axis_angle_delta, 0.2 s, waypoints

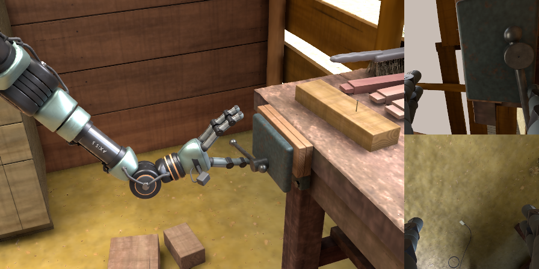R 656 -237 844, 0 0 -100, 0 100 0, 126, tips 0 -75 146, 12 74 147, -12 74 147. L 347 700 713, 64 72 27, 6 31 -95, 126, tips 0 82 143, 12 -74 147, -12 -74 147. Camera 788 -84 1257, -49 70 -51, 83 55 -4

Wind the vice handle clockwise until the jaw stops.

right position: 0.1 0.0 0.0; rotation: 0.59 -0.80 -0.12 0.1
left position: 0.3 0.0 3.6; rotation: -0.67 0.70 0.27 1.7; gripper: 12.4; thumb: 0.0 -1.1 0.4
